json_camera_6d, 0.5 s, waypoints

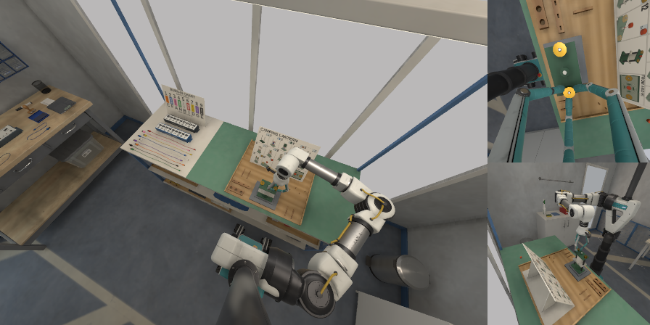R 193 157 973, 0 48 88, 92 -35 19, 19, tips 0 -16 199, 15 8 199, -13 8 198. Base. Camera 1136, 0 -48 -88
{"arm": {"position": [0.193, 0.157, 0.973], "rotation": [-0.395, -0.804, 0.444, 0.919, -0.346, 0.190], "gripper": 0.019, "thumb": [0.000, -0.016, 0.199], "index": [0.015, 0.008, 0.199], "middle": [-0.013, 0.008, 0.198]}, "base": [0.000, 0.000, 0.000]}

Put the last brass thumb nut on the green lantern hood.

{"arm": {"position": [0.191, 0.156, 0.975], "rotation": [0.701, -0.624, 0.345, 0.713, 0.614, -0.338], "gripper": 0.005, "thumb": [0.001, -0.006, 0.196], "index": [0.000, 0.001, 0.194], "middle": [-0.003, 0.002, 0.194]}, "base": [0.000, 0.000, 0.000]}
